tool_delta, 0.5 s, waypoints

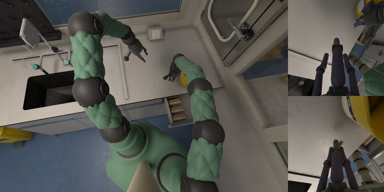R 225 947 549, 0 100 0, 94 0 -34, 19. L -4 761 614, 42 91 5, 86 -38 -34, 51. Camera 1838, 0 92 39, 100 0 0

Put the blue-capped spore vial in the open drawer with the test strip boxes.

R457597415500499508495 L500500500500500500500
